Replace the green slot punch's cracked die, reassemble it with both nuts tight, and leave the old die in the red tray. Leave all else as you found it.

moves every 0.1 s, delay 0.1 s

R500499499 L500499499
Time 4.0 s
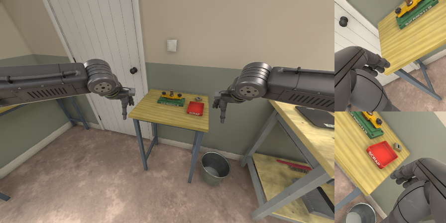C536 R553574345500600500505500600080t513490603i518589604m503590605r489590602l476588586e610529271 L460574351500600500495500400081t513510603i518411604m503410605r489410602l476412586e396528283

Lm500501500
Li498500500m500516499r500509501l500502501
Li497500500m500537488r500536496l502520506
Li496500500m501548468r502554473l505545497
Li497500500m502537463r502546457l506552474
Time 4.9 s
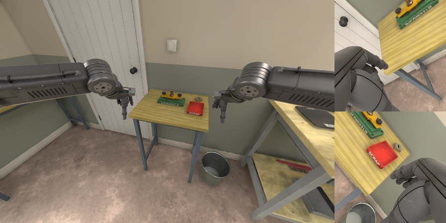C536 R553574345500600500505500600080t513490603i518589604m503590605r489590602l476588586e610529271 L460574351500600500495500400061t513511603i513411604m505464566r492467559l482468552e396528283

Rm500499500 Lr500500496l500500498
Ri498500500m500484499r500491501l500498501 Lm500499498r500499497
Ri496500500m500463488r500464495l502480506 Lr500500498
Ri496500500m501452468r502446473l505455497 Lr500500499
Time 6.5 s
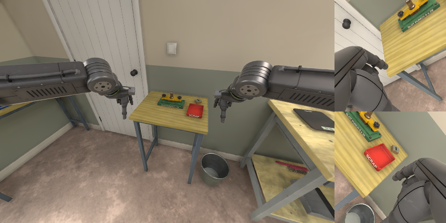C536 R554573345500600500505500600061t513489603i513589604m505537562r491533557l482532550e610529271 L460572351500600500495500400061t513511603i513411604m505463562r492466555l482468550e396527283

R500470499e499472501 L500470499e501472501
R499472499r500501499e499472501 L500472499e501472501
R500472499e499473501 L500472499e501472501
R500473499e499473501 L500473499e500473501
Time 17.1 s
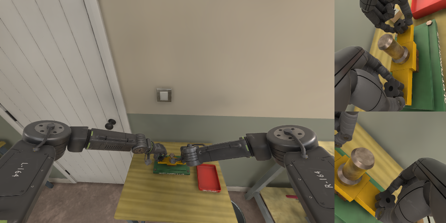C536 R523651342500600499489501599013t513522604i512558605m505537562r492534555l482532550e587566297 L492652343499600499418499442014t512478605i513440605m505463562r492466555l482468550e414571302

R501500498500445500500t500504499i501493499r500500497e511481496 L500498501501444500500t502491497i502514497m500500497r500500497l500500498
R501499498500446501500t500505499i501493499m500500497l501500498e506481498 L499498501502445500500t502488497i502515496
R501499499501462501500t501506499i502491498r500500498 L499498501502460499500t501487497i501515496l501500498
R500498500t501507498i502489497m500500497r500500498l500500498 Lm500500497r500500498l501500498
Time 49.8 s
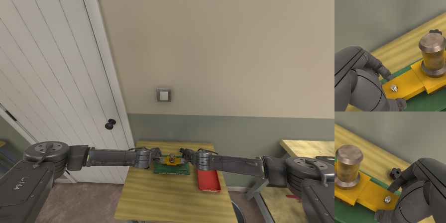C536 R523655342469595501506500600015t512520604i512558605m506537555r492534550l482533545e598585284 L491655344531595498495500400016t512481604i512443605m506463556r492466550l482467545e411582298

R501482498m500501498r500501498l500501499 L499481498
R500480498 L499478499
R500481492 L499479493i504524491m500499499r500499499l500499499
R499484482e507491498 L499483482
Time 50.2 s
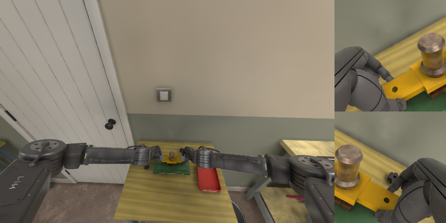C536 R523650342469595502506500600016t513520604i512558605m506538553r492534548l482534544e599583284 L491650344531595498494500400016t513481604i512443606m506463554r492465548l482467544e410579298

R499490467 L498489467
R499494454 L497495454e489503491
R499500446 L497501447e488508489
R499505444 L497506445e490512488
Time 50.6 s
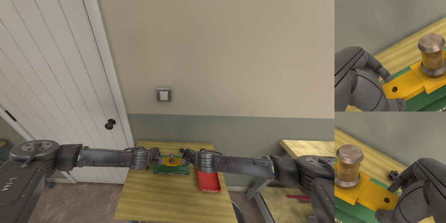C536 R523648332469595502506500600016t513520604i512558605m506538553r492534548l482534544e603583281 L491647334531595498494500400016t513481604i512443606m506462553r492464547l482466543e406579295

R498514452 L497515452500500500500e494518488
R498524465 L498525464e499521490
R499532479 L499532478e504522492
R500534489 L499535489e507520495
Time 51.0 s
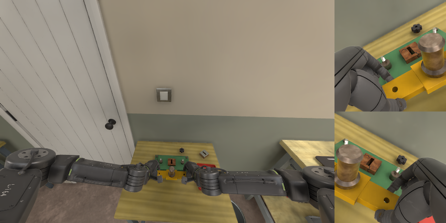C536 R522653318469595502506500600016t513520604i512558605m506538553r492534548l482534544e604589277 L490653320531595499494501400016t513481604i512443606m506462553r492464547l482466543e404586292

R500530495 L499530495
R500523497 L499523497
R501516498 L499515498
R501511498 L499511498
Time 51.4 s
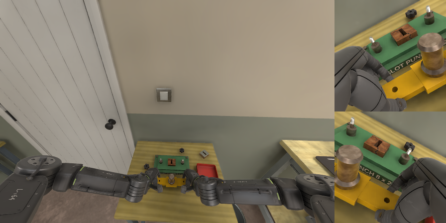C536 R522663316469595501506500600016t512520604i512558605m506538553r492534548l482534544e602593275 L490663318531595498494500400016t513481604i512443606m506462553r492464547l482466543e406591290

R501508498 L500508499
L500505499
hold
L499499499
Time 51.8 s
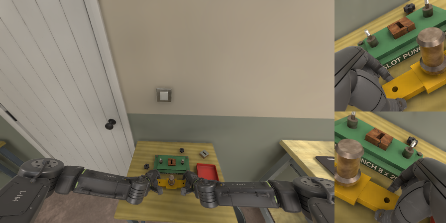C536 R522666317469595502506500600015t513520604i512558605m506538553r492534548l482534544e602595275 L490666318531595498494500400016t513481604i512443606m506462553r492464547l482466543e407592290

R500498499
hold
R500500499t501517495i503481494r500501499l500501499 L499500499t501482495i503518494
Rt500506499i501494499r500501500l500501500 Lt501494499i501506499
R500501499t500499500i500501500r500499500l500500501 L500501499t500501500i500499500
Rt500499500i500502500r500499500l500499501 L500500499t500501500
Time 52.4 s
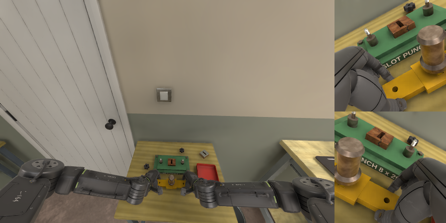C536 R522666317469595502506500600017t512519604i512559605m506538553r492535548l482535543e602595275 L490666318531595498494500400018t513482605i513442606m506462553r492464547l482466543e407592290

Rt500499500i500502500l500499500 Lt500501500i500498500
Rt500498500i500502500 Lt500502500i500498500
R500498499t500497500i500503500 L500498499t500505500i500494500m500500501r500500501l500500501
R500490499t500490500i500509500m500499504r500500503l500500502 L500492499t500509499i500489499m500501505r500501504l501502502
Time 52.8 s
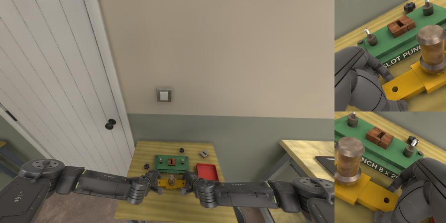C536 R522666317469595502506500600020t513517604i512562605m506538553r492534548l482533544e602595275 L490666318531595498494500400022t513485605i513439606m506462553r492464548l482466543e407592290

R500479500t500488500i500511500m500498506r500499503l500500503 L500482499t500507500m500500505r500501503l500501504
R499461501t500492500i500507500m499499507r500500506e507480507 L498467500t500503500i500496500m500500505r500501506l500501503e492481505
R497448504500500498500m499500505l501498503e506473512 L494455502t500499500m500500505e487472505
R489448517500500494500m500500504l501499503e492472525 L480454507r500501504l500500501
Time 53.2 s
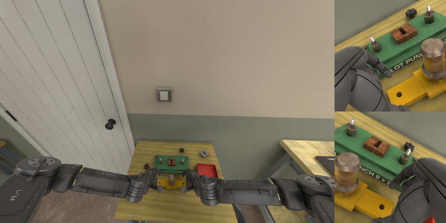C536 R522656317469595502506500600034t512507604i512571605m505536560r492534553l482533547e604590277 L489658319531595499494500400032t513491604i513431605m506463559r492466553l482467547e404588291

R480458532499500488500r500500502l500500501e473476537 L466460513i500501500r500500502l500500501
R470474547499500483500l500500501e452481547 L454472518
R465487556499500480500l500500501e438486548 L450481519l501500501
R465500555499500480500r499500501e434492541 L456488516m500500501l501500501
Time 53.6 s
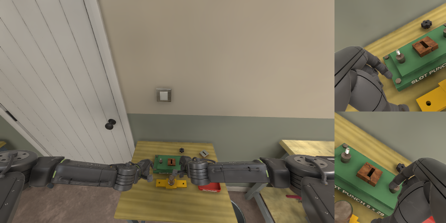C536 R515647330484599500506500600034t512507604i512571605m506536562r492534555l482532549e592583290 L477648324531595498494500400030t513490604i513432605m506463562r492466555l482467548e394577286

R469510549500500483500e437498531 L467492512l500500501
R480518532500500488500 L481495506l500500502
R490522517 L492498502
R498518506
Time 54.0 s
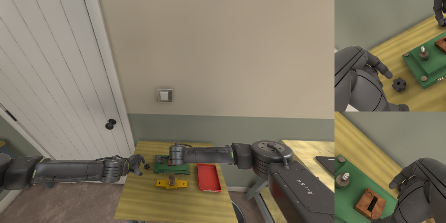C536 R508651343500600499506501600034t512507604i512571605m506536562r491534555l482532550e576584297 L469646327531595498494500400030t513490604i513432605m506463563r492466555l482467550e389573281

hold
R501504499
hold
hold
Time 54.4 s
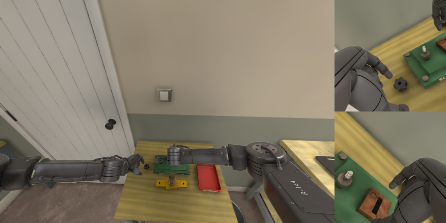C536 R508654343500600500506500600034t512507604i512571605m506536562r491534555l482532550e575585297 L469646327531595498494500400030t513490604i513432605m506463563r492466555l482467550e389573281

hold
R501505499
R501511499t500503500i500498500
R501516499t500505500i500496500
R500516499i500495500
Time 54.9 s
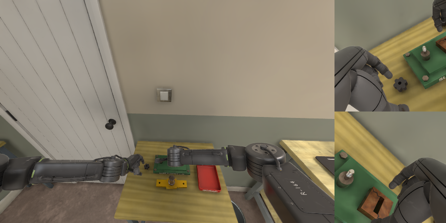C536 R508656343500600500506500600033t513508604i512571605m506536562r491534555l482532550e574587297 L469646327531595498494500400030t513490604i513432605m506463563r492466555l482467550e389573281

R501512499t500505500i500495500
Rt500504500i500495500
Rt500504500i500495500
Rt500504500i500494500
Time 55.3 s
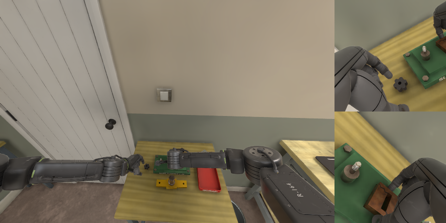C536 R508660343500600500506500600024t513513604i512565605m506536562r491534555l482532550e574589296 L469646327531595498494500400030t513490604i513432605m506463563r492466555l482467550e389573281

Rt500504500i500494500
Ri501495499
Rt501510499i502489498m500500498r500501498l500501499
Rt501516497i502484496m500500497r500500497l501500498
Rt501517496i502484496
Rt501518496i502482496m500500497r500500498l501501498
Rt501517496m500500497r500500498l501500498
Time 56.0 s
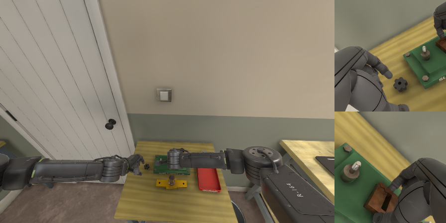C536 R508660343500600500506500600021t513516604i512562605m506536559r491534553l482533547e574589296 L469646327531595498494500400030t513490604i513432605m506463563r492466555l482467550e389573281

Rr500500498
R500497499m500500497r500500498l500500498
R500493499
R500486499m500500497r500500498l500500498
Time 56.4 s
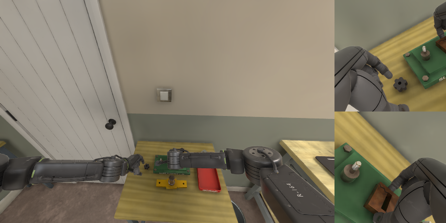C536 R508659343500600500506500600021t513516604i512562605m506536555r492534550l482533545e574588296 L469646327531595498494500400030t513490604i513432605m506463563r492466555l482467550e389573281

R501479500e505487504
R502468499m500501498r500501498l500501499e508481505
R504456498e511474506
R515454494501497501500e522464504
